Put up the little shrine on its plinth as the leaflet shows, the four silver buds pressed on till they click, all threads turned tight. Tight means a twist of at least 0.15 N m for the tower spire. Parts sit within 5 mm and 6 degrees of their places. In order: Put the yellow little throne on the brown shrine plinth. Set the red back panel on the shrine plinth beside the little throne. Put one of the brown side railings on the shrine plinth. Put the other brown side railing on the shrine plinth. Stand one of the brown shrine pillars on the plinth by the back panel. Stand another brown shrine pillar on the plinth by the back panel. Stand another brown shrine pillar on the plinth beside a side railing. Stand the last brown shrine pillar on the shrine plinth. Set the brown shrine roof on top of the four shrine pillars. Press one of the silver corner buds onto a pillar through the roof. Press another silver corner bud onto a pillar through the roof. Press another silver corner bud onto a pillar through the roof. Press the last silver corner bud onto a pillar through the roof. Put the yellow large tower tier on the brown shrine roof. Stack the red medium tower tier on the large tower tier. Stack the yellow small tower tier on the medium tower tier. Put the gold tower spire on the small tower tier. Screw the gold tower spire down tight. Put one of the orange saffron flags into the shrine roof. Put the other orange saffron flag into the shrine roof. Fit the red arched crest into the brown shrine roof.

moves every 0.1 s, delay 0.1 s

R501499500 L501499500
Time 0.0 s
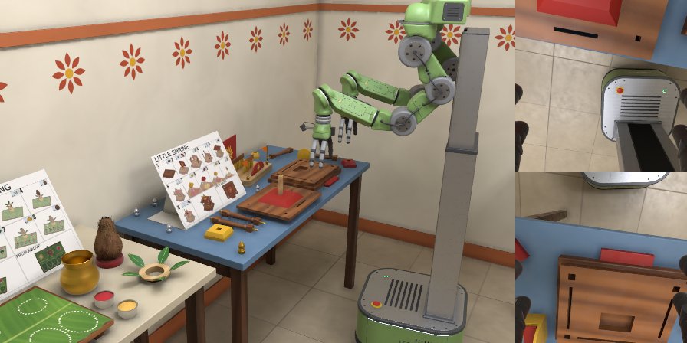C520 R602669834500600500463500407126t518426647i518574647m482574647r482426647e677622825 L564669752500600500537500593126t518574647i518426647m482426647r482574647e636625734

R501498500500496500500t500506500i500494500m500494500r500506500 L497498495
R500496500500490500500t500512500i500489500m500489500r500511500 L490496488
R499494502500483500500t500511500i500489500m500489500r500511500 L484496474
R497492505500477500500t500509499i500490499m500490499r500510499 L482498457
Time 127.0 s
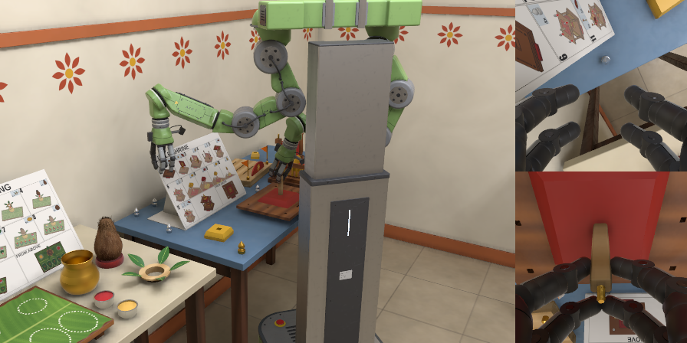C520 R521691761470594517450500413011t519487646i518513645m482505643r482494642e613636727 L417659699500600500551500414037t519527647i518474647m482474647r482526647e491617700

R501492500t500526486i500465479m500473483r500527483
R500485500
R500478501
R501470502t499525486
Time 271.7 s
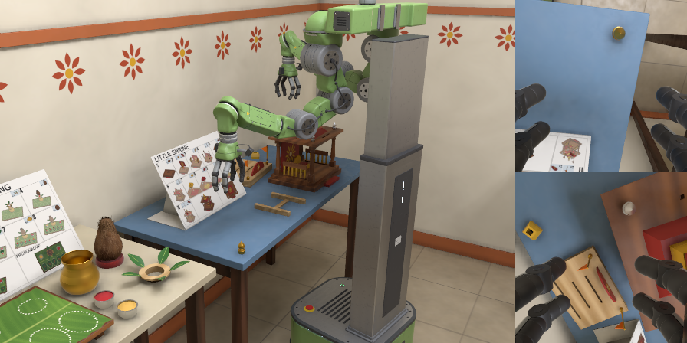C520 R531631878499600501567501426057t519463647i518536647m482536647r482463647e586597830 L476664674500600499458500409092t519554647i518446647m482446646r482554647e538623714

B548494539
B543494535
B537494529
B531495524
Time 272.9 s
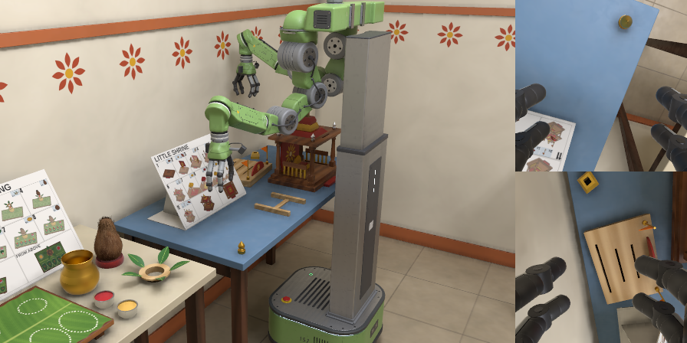C520 R486630886498600501580502440057t519463647i518536647m482536647r482463647e548597849 L470664675500600500475500403092t519554647i518446647m482446646r482554647e523623727

R504507510500503500500
R509513520500506500500e503507508
R516522530500512500500e507508511
R520529535500517500500e508512513
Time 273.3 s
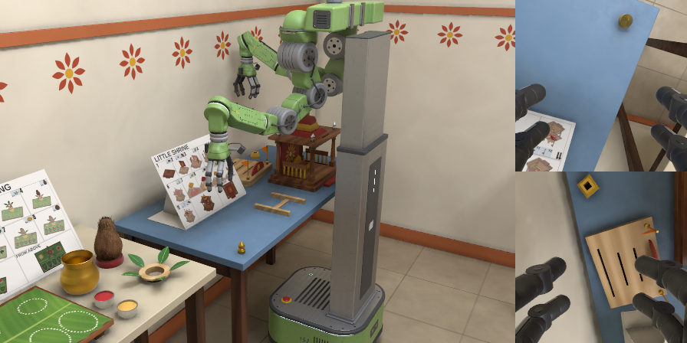C520 R487634890499600500577501436057t519463647i518536647m482536647r482463647e549598851 L469664675500600500475500403092t519554647i518446647m482446646r482554647e523623727

R521539534500522500500
R519545530500526500500
R515551525500526500500
R510554521501524500500
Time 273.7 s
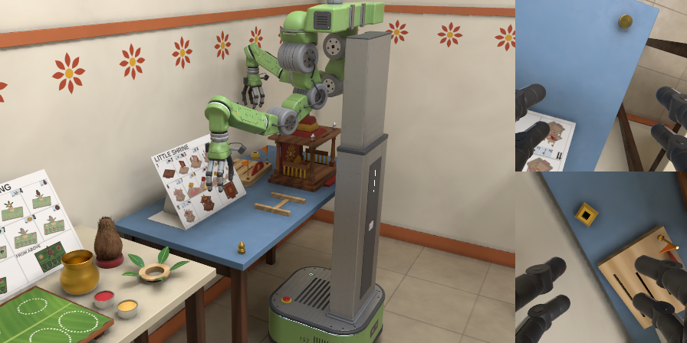C520 R495650904500600500553500415057t519463647i518536647m482536647r482463647e552607856 L470664675500600500475500403092t519554647i518446647m482446646r482554647e523623727

R504555517501521500500
R501556514501520501500
R500558512501518501500
R499558509501516501500
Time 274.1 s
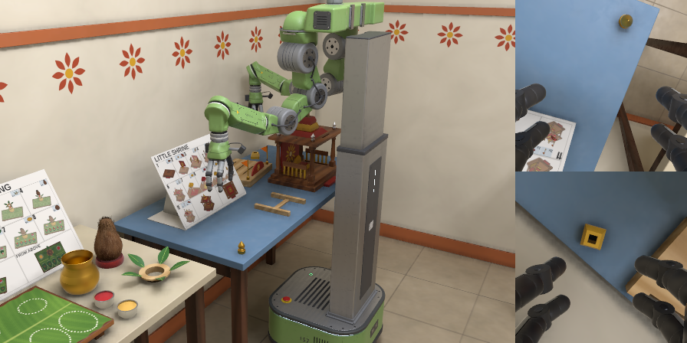C520 R497674913500600500522499402057t519463647i518536647m482536647r482463647e552621860 L469664675500600500475500403092t519554647i518446647m482446646r482554647e523623727

R499556506501513501500
R499553504501511501500
R500544502501509501500
R500531500501506501500
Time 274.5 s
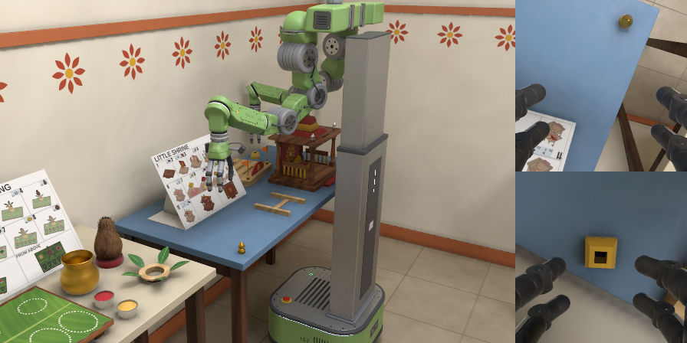C520 R496699916501600499501499400057t519463647i518536647m482536647r482463647e550627863 L469664675500600500475500403092t519554647i518446647m482446646r482554647e523623727

R500516499
hold
hold
hold
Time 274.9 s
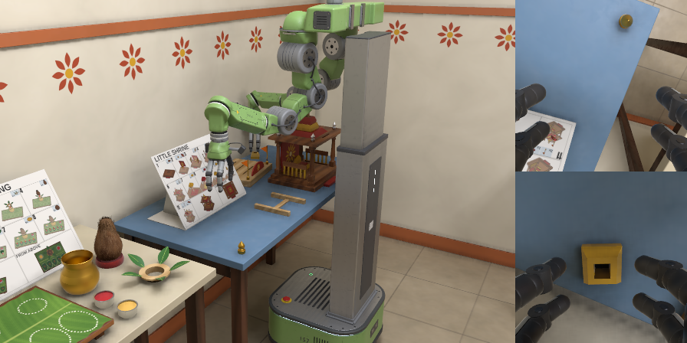C520 R496708916500600500496500400057t519463647i518536647m482536647r482463647e549628863 L469664675500600500475500403092t519554647i518446647m482446646r482554647e523623727

R501500500
hold
R502507500
R503519499500501500500e497496504
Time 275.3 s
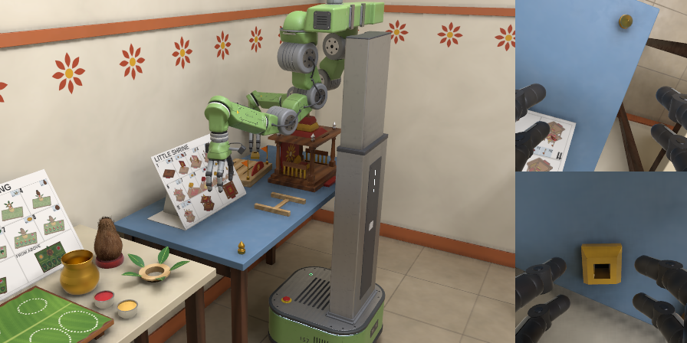C520 R496708916500600500496500400057t519463647i518536647m482536647r482463647e550629863 L469664675500600500475500403092t519554647i518446647m482446646r482554647e523623727

R502525498e495495505
R501523499
R501515500
R501505500
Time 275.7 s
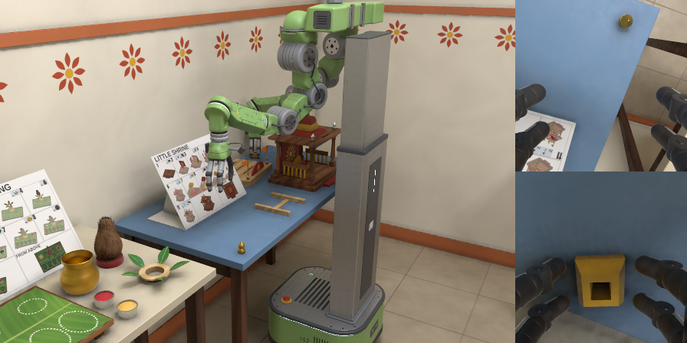C520 R496717916500600500495500400057t519463647i518536647m482536647r482463647e547627865 L469664675500600500475500403092t519554647i518446647m482446646r482554647e523623727

hold
hold
Rt500506500i500494500m500494500r500506500
Rt500512500i500489500m500489500r500511500
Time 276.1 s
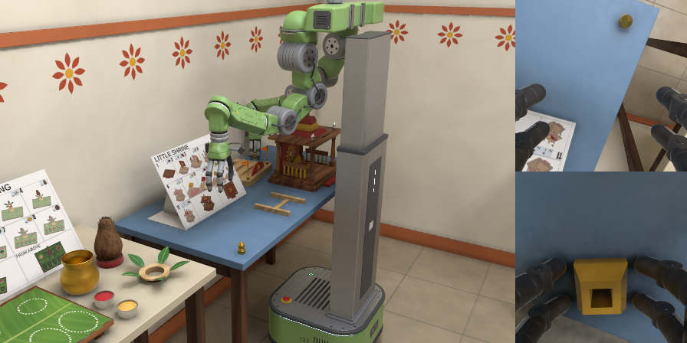C520 R496719916500600500495500400057t519463647i518536647m482536647r482463646e547627866 L469664675500600500475500403092t519554647i518446647m482446646r482554647e523623727

Rt500512500i500488500m500488500r500512500
Rt500505499i500492499m500492499r500507499
Rt500510497i500484496m500485496r500514496
Rt500516494i500475491m500477492r500522492
R501496501500501500500t500517494m500476492r500523492
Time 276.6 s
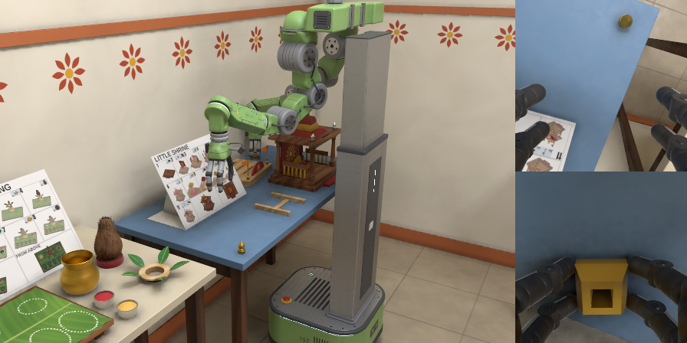C520 R496719916500600500495500400040t519473647i518529647m482528647r482472646e547627866 L469664675500600500475500403092t519554647i518446647m482446646r482554647e523623727

R502489501500502500500i500476492
R503485502500508500500r500522493
R506486503500517500500t500515495
R510485507500525500500
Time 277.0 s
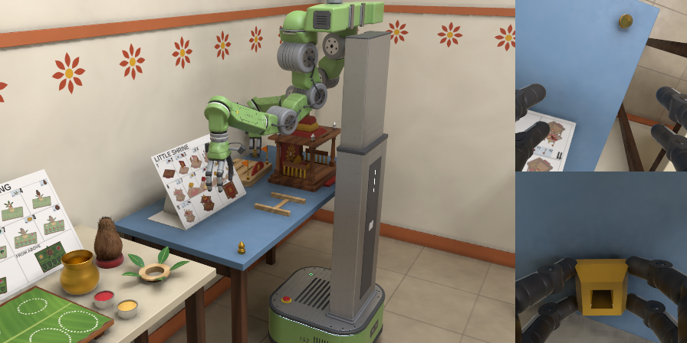C520 R497715916500600500490500401038t519474646i518528646m482527646r482473646e549628865 L469664675500600500475500403092t519554647i518446647m482446646r482554647e523623727

R514484510500528500500
R519482514500530500500
R523480515500530500500
R527478517500530500500
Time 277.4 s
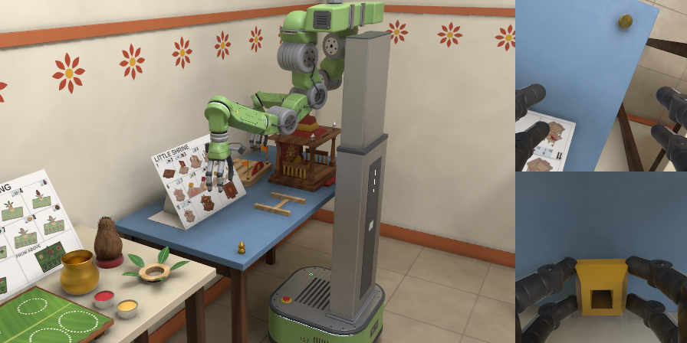C520 R502708921500600500451500413038t519474646i518528646m482527646r482473646e553629865 L469664675500600500475500403092t519554647i518446647m482446646r482554647e523623727

R530477518500530500500
R533475519500529500500
R536474519499529499500
R538473519499529499500
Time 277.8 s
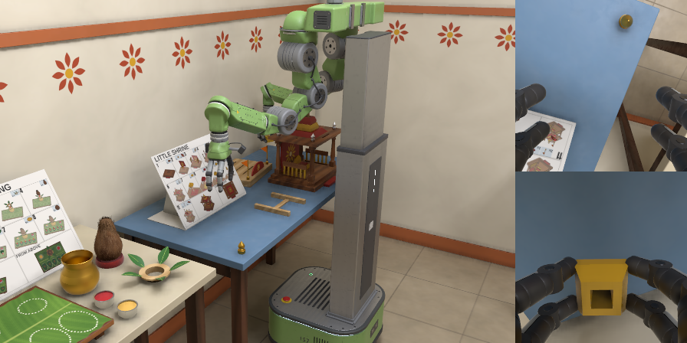C520 R515698929499600501417500444038t519474646i518528646m482527646r482473646e560630865 L469664675500600500475500403092t519554647i518446647m482446646r482554647e523623727

R541472519500530499500
R544471518500530500500
R546471518499529500500
R548470517499529499500
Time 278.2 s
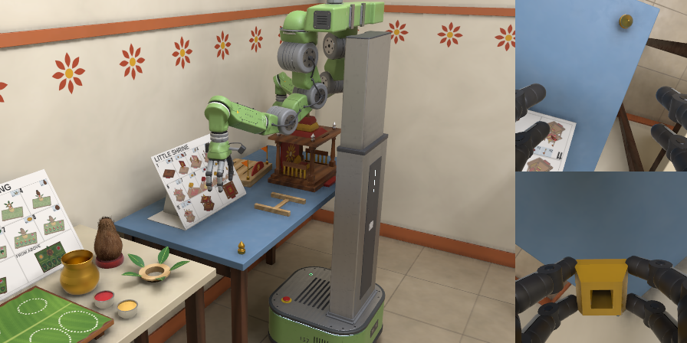C520 R532686937499600501401499486038t519474646i518528646m482527646r482473646e567628868 L469664675500600500475500403092t519554647i518446647m482446646r482554647e523623727

R549470516500530499500
R550470514500530499500
R551471513499530499500
R551472511499529499500
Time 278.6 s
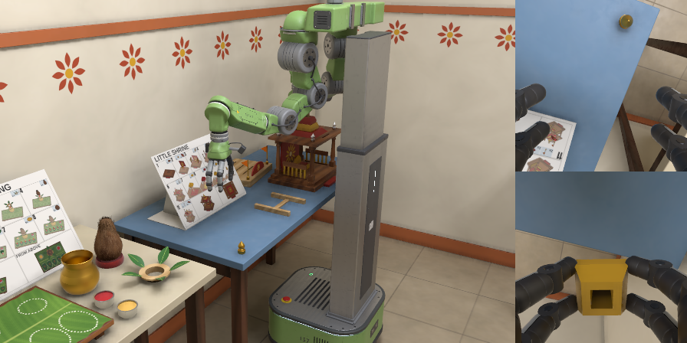C520 R553673945499600501405499530038t519474646i518528646m482527646r482473646e575625871 L469664675500600500475500403092t519554647i518446647m482446646r482554647e523623727

R550473509500528499500
R544477507500525500500
R534482505499520500500
R521489502499512499500
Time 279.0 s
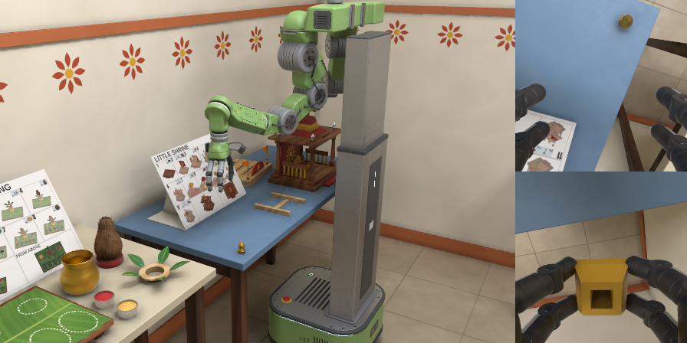C520 R574662949499600501426499567038t519474646i518528646m482527646r482473646e582621875 L470664675500600500475500403092t519554647i518446647m482446646r482554647e523623727

R509495501500505499500
hold
hold
hold
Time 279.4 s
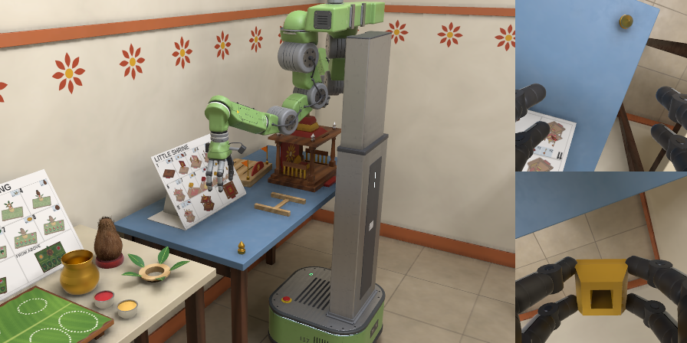C520 R579660950500600500434500575038t519474646i518528646m482527646r482473646e584619877 L469664675500600499475500403092t519554647i518446647m482446646r482554647e523623727

R501499499
hold
R501499498
hold
R500499498
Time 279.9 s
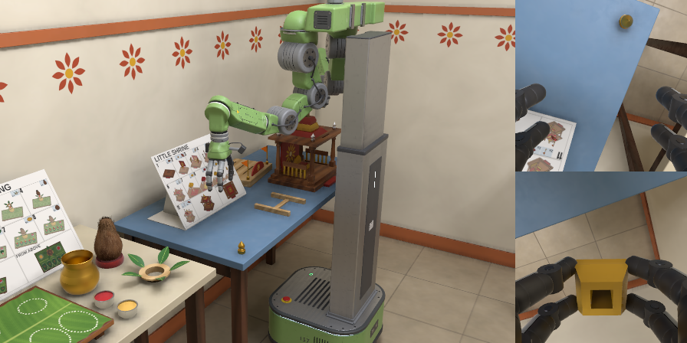C520 R579659950500600500434500575038t519474646i518528646m482527646r482473646e584619876 L469664675500600499475499403092t519554647i518446647m482446646r482554647e523623727

hold
hold
L501499499
R501495499e500496500 L501495499e500495500
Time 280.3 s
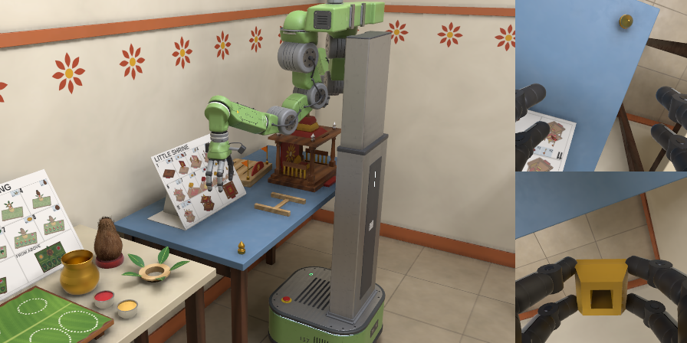C520 R579659950500600500434500575038t519474646i518528646m482527646r482473646e584619876 L469664675500600499475499403092t519554647i518446647m482446646r482554647e523623727

R501487499e500488500 L501488499e500487500
R501479499e500481501 L501480499e500481500
R501475499e500478501 L501476499e500478500
R501475499e500477501 L501476499e500477500
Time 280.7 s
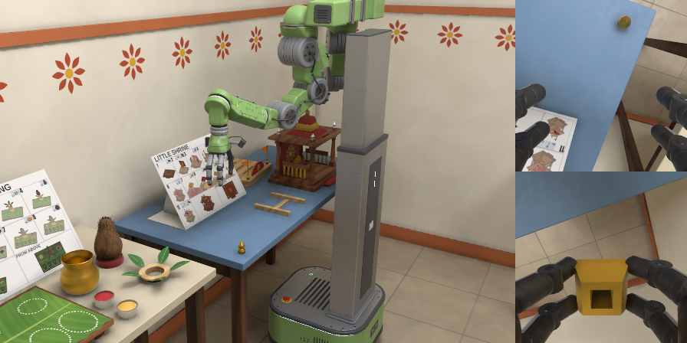C520 R579653950500600500434500575038t519474646i518528646m482527646r482473646e584614876 L470657675500600499475499403092t519554647i518446647m482446646r482554647e523618727

R500476499e500477500 L500477499e500477500
R500478499e500478500 L500478499e500478500
R501480499e500479500 L500480499e500480500
R501485499e500483499 L501486499e501484501
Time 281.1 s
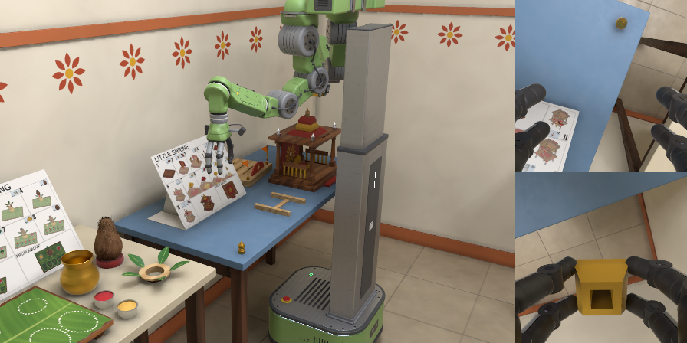C520 R579643950500600500434500575038t519474646i518528646m482527646r482473646e584604876 L469647675500600499475499403092t519554647i518446647m482446646r482554647e523608726

Re500491499 Le501491501
L501499499
hold
hold
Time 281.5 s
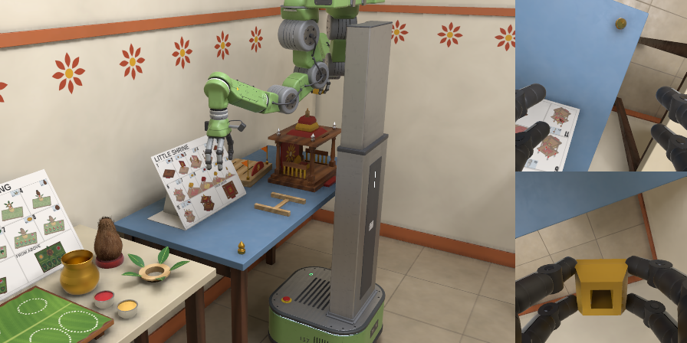C520 R579641950500600500434500575038t519474646i518528646m482527646r482473646e584600876 L470645675500600500475500403092t519554647i518446647m482446646r482554647e523603727

hold
hold
B498504503
B495512508
B491521514
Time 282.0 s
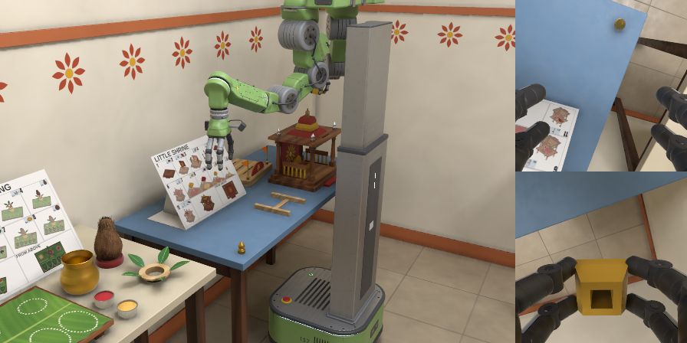C520 R578641949500600500433500574038t519474646i518528646m482527646r482473646e584600876 L470644674500600499476499403092t519554647i518446647m482446646r482554647e523603726

B487529520
R499494493 B483536526
B480543530
B478549534
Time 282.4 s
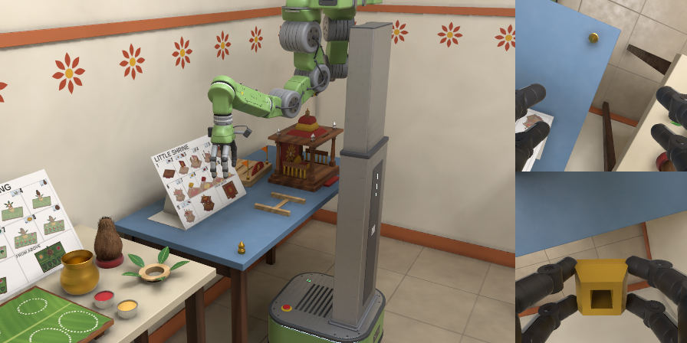C520 R565640933500600500428500570038t519474646i518528646m482527646r482473646e577600862 L475645652500600499482499402092t519554647i518446647m482446646r482554647e524603709

B476553537
B473556540
B471560543
B471562544
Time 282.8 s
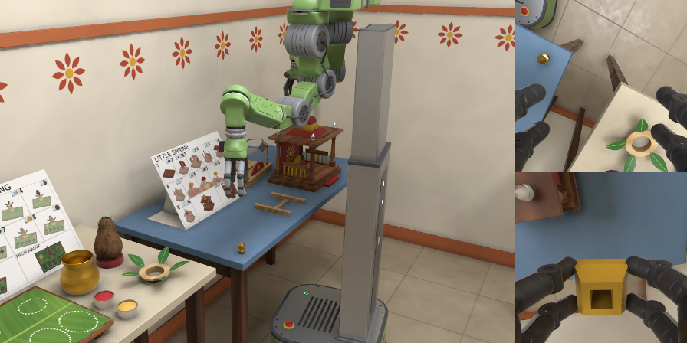C520 R544641905500600500421500561038t519474646i518528646m482527646r482473646e565600837 L488644614500600499494499400092t519554647i518446647m482446646r482554647e530603679

B471562544
B470561544
B471560543
B473557540
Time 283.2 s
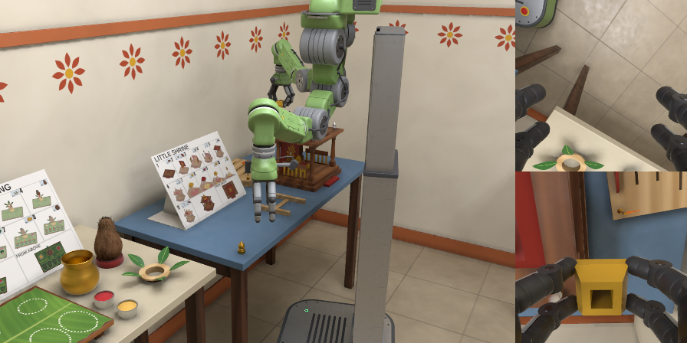C520 R525640868500600500413500550038t519474646i518528646m482527646r482473646e555600804 L509645573500600500507500400092t519554647i518446647m482446646r482554647e541603643

B475554538
B478548534
B481542530
B484535525
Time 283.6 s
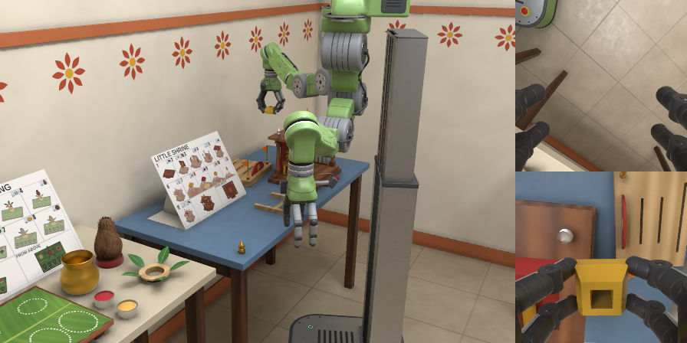C520 R514640836500600501408500540038t519474646i518528646m482527646r482473646e549600775 L530645541500600500518500402092t519554647i518446647m482446646r482554647e555603613

B487529520
B491520514
B495512508
hold
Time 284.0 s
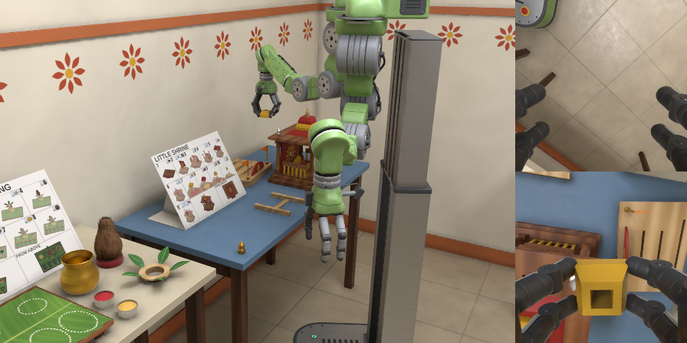C520 R509640820500600501406500535038t519474646i518528646m482527646r482473646e548600759 L542645526500600500523500403092t519554647i518446647m482446646r482554647e564603598

hold
hold
hold
hold
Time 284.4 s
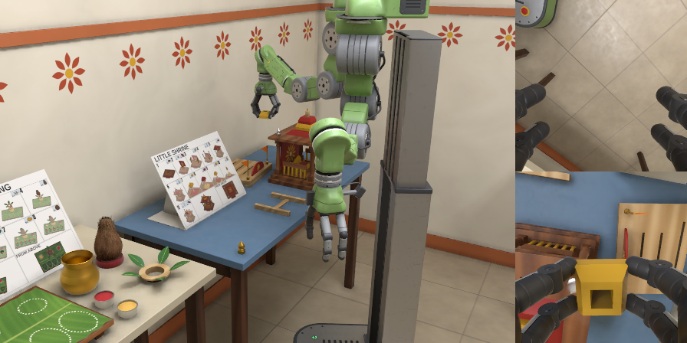C520 R509641821500600500406500535038t519474646i518528646m482527646r482473646e548600758 L541644527500600499524499403092t519554647i518446647m482446646r482554647e564603597

hold
R507496500500507500500
R512496504500515500500
R519493509500522500500e508495503 Le500501500
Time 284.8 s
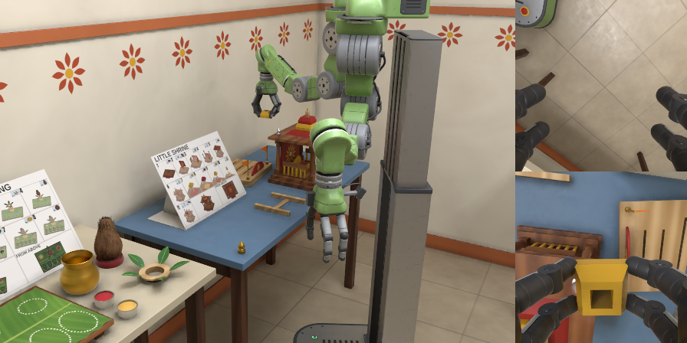C520 R510640821500600500409500541038t519474646i518528646m482527646r482473646e548600758 L542645526500600500524500403092t519554647i518446647m482446646r482554647e564603597

R526490513500527500500
R531486516500530500500
R534483517500531500500
R537481517500531500500
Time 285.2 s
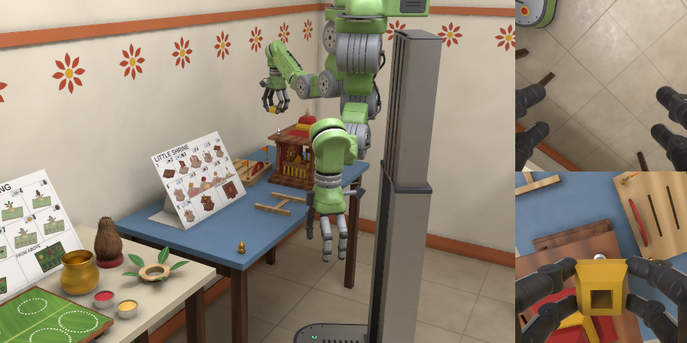C520 R522635827500600500433500575038t519474646i518528646m482527646r482473646e552598760 L541645527500600500524499403092t519554647i518446647m482446646r482554647e564604597

R539481518500531500500
R541483518500531500500
R541486517500531499500
R538490516500530499500
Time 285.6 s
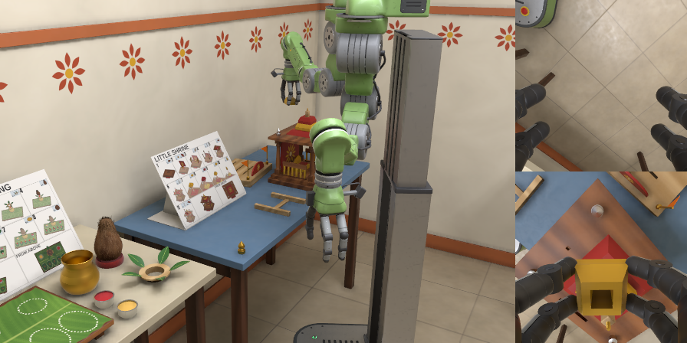C520 R538628835500600500475500597038t519474646i518528646m482527646r482473646e558593766 L542645527500600500524500403092t519554647i518446647m482446646r482554647e564604597

R535494514501530500500
R531500510501531500500
R526503507500531499500
R518506504500528499500
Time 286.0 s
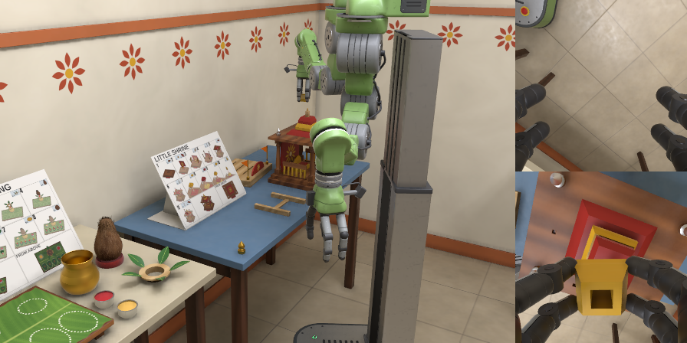C520 R553627841500600500522500598038t519474646i518528646m482527646r482473646e564591770 L542644527500600500524500403092t519554647i518446647m482446646r482554647e564603597

R511509501501524500500
R505514499501516500500
R501515499
R500509499500501500500
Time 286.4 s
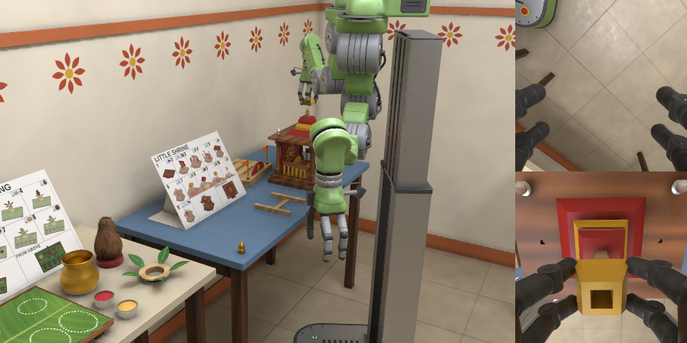C520 R557632842500600500550500586038t519474646i518528646m482527646r482473646e567596771 L542645527500600500524500403092t519554647i518446647m482446646r482554647e564603597

hold
R501500499
hold
hold
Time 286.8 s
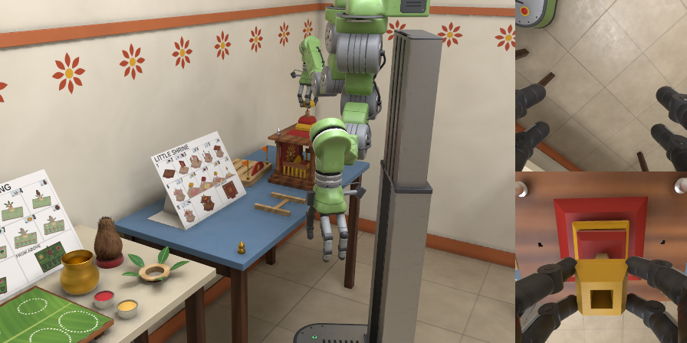C520 R557633842500600500550500586038t519474646i518528646m482527646r482473646e567598771 L542645527500600500524499403092t519554647i518446647m482446646r482554647e564603597

hold
hold
R500499499
R499499499
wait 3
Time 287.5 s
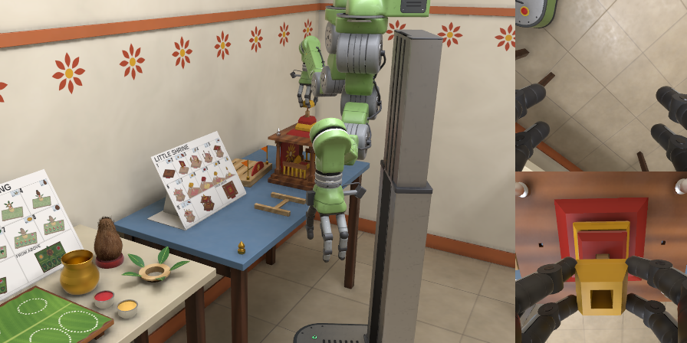C520 R556633842500600500550500586038t519474646i518528646m482527646r482473646e567598771 L542645527500600500524499403092t519554647i518446647m482446646r482554647e564604597

R500507501502499499500
R500514502503498498500
R500513501
R500509500
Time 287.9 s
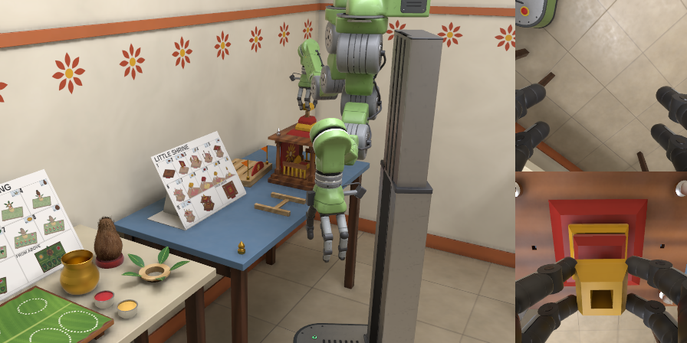C520 R556637843502600502549497587038t519474646i518528646m482527646r482473646e566601770 L542645527500600500524500403092t519554647i518446647m482446646r482554647e564604597

R501507499
R501507499
hold
hold
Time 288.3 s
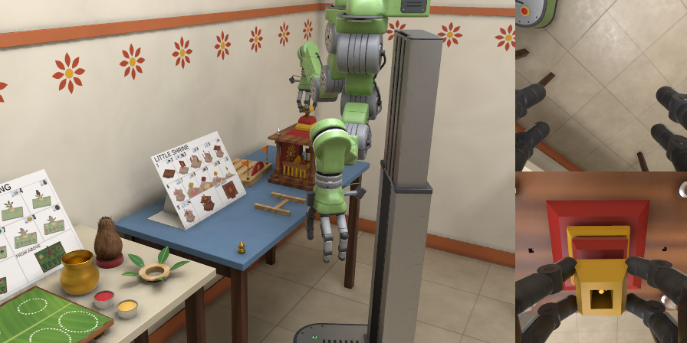C520 R556640842502600502549497587038t519473646i518528646m482527646r482473646e566603770 L542645526500600500524500403092t519554647i518446647m482446646r482554647e564603597

hold
R501500500
hold
hold
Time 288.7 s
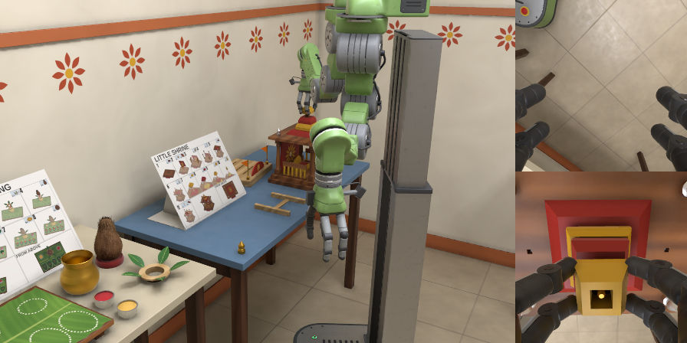C520 R556641843502600502549497587038t519473646i518528646m482527646r482473646e566604770 L542644527500600500524499403092t519554647i518446647m482446646r482554647e564604597

R501507499t500511497i500482495m500483495r500517495
R501514499t500504499i500494499m500494499r500506499
R501511499t500499500i500501500m500501500r500499500
Rt500499500i500501500m500501500r500499500
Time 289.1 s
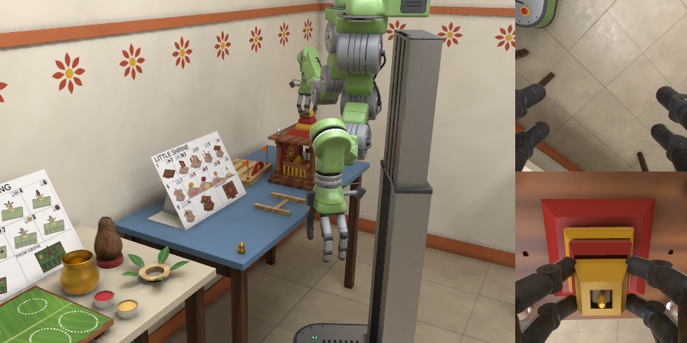C520 R556645843502600502549497587040t519473646i518528647m482528646r482472646e566606769 L542645527500600500524500403092t519554647i518446647m482446646r482554647e564604597

Rt500499500i500502500m500502500r500499500
R501497499t500498500i500502500m500502500r500498500
R501488500t500494500i500506500m500505500r500495500
R500476500t500493500m500506500r500494500
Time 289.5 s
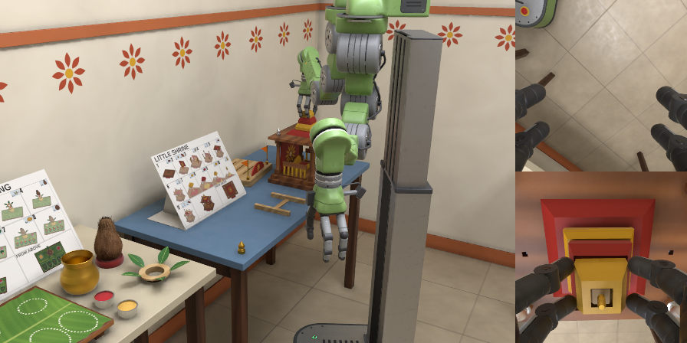C520 R556644843502600502549497587045t519470646i518531647m482530647r482470646e566606769 L542645527500600500524499403092t519554647i518446647m482446646r482554647e564604597

R500468499
R501467499
R501478499
Re500490500 Le500501500
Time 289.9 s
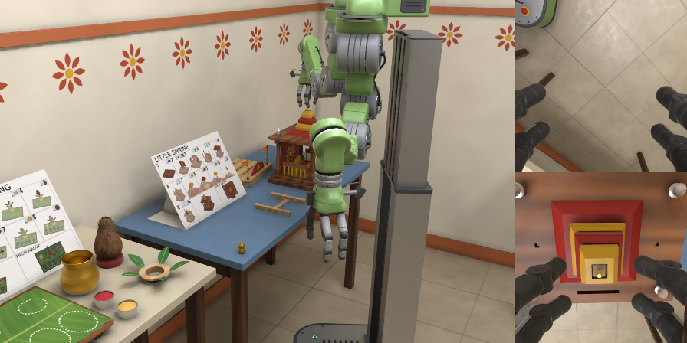C520 R556631843502600503549496587055t519464646i518535647m482535647r482465646e566599771 L542644527500600499524499403092t519554647i518446647m482446646r482554647e564604597

hold
R500499500
R500499499t500503500i500497500m500497500r500502500
R495495492500496500500t500505500i500495500m500495500r500505500
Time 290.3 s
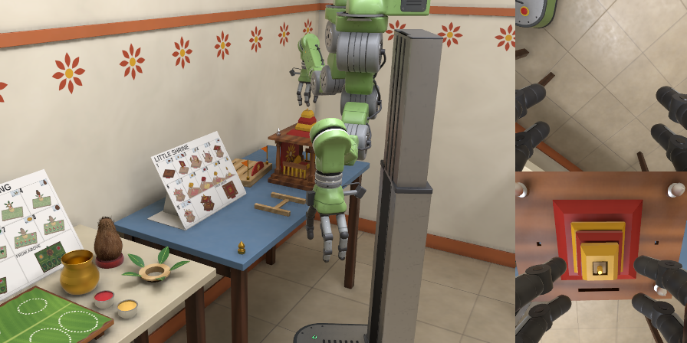C520 R556631843502600502549497587055t519464646i518535647m482535647r482464646e566597771 L542644527500600499524499403092t519554647i518446647m482446646r482554647e564604597

R489494482500490500500
R481499468500485500500t500505500i500495500m500495500r500505500
R472506456499481500500t500502500r500502500
R468511451499481500500t500507499i500489498m500489498r500510499
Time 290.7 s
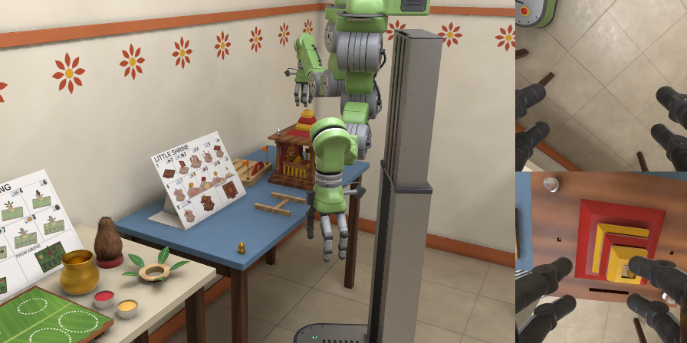C520 R550630833501600503533497594044t519470647i518530647m482530647r482470646e565597764 L542644527500600499524499403092t519554647i518446647m482446646r482554647e564604597

R467513451499483500500t500502500i500497500m500497500r500502500
R467516451499484500500i500501500m500501500
R468518452499485500500t500498501
R468518452499485500500
